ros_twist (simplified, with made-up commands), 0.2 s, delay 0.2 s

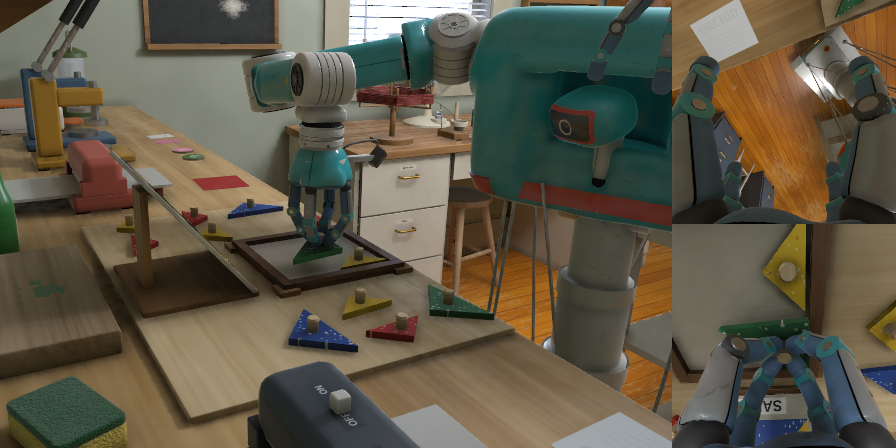R 415 -282 66, 0 0 -100, 96 28 0, 8, tips 0 -11 122, 11 0 122, 0 10 121, -10 0 121. L 413 126 316, 0 0 -100, 0 -100 0, 126, tips 0 73 123, 73 0 123, 0 -73 123, -73 0 123. Base. Camera 1102 227 368, -78 -54 -31, -58 81 3

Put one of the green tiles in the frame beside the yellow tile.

right_twist: {linear: {x: -0.001, y: 0.001, z: -0.004}, angular: {x: 0.00, y: 0.00, z: 0.00}}
right_gripper: {position: 0.000}
right_thumb: {thumb_x: 0.000, thumb_y: 0.006, thumb_z: -0.002}
right_index: {index_x: -0.006, index_y: -0.003, index_z: -0.004}
right_middle: {middle_x: 0.005, middle_y: 0.004, middle_z: 0.003}
right_ring: {ring_x: -0.002, ring_y: -0.008, ring_z: 0.001}
left_twist: {linear: {x: 0.000, y: 0.000, z: 0.000}, angular: {x: 0.00, y: 0.00, z: 0.00}}
left_gripper: {position: 0.126}
left_thumb: {thumb_x: 0.000, thumb_y: 0.000, thumb_z: 0.000}
left_index: {index_x: 0.000, index_y: 0.000, index_z: 0.000}
left_middle: {middle_x: 0.000, middle_y: 0.000, middle_z: 0.000}
left_ring: {ring_x: 0.000, ring_y: 0.000, ring_z: 0.000}
cmd_vel: {linear: {x: 0.000, y: 0.000}, angular: {z: 0.00}}
